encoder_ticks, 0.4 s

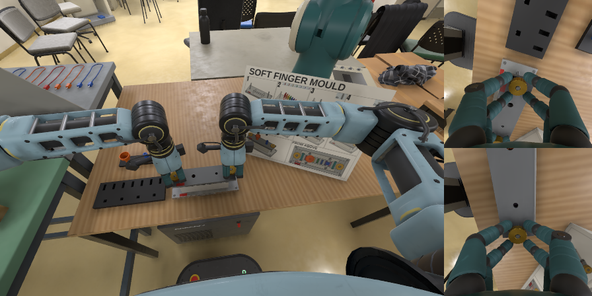R joints 80 34 -86 115 -99 92 -96, 391 -73 79, 0 0 -100, 100 -7 0, 16, tips 19 -16 131, 19 16 131, -19 16 131, -19 -16 131. L joints 92 40 -99 118 -92 82 95, 391 98 79, 0 -1 -100, 96 29 0, 16, tips 18 16 131, 19 -16 131, -19 -16 131, -19 16 131. Torso joints 597. Base. Camera 128 -10 539, 60 -8 -79, -13 -99 0
2953,2439,1074,3356,925,3099,958,16,19,-16,131,19,16,131,-19,16,131,-19,-16,131,3100,2498,923,3391,1001,2984,3132,16,18,16,131,19,-16,131,-19,-16,131,-19,16,131,597,0,0,2048

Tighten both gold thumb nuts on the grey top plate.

2982,2441,1043,3356,941,3075,325,7,19,-11,131,19,12,131,-19,11,131,-19,-11,131,3102,2494,918,3389,1000,2983,3773,5,18,10,131,19,-11,131,-19,-11,131,-19,11,131,597,0,0,2048
